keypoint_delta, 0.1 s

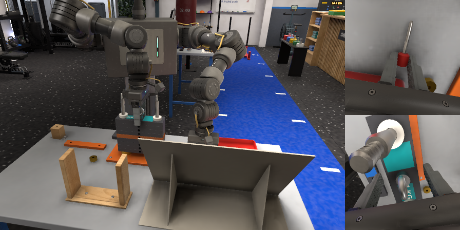R -115 415 821, 0 100 0, -16 0 -99, 70. L 117 573 760, -2 99 -11, -99 0 16, 19. Base. Camera 591, 1 44 90, 100 -1 0

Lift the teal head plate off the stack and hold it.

R500502500494500460506500539 L500501500505500499496500501 B500500500
